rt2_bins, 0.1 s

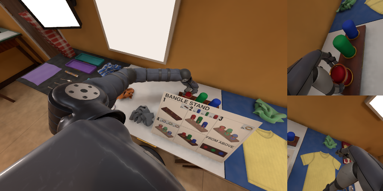R 503 -346 1182, 0 0 -100, 100 0 0, 96, tips 15 -12 123, 21 106 124, 4 106 125, -13 107 122, -28 104 102. L 630 111 864, 0 0 -100, -88 48 0, 54, tips 15 -11 124, 24 -80 125, 6 -80 125, -10 -43 56, -22 -41 51. Base. Head 45 55. Camera 101 51 1433, 41 40 -82, 71 -71 0

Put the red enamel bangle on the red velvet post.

0 128 128 128 128 128 128 0 128 128 128 128 128 128 128 128 128 128 128 128 128 128 128 128 128 125 128 128 128 150 128 128 128 128 128 128 128 128 128 128 128 128 128 128 128 128 128 128 128 128
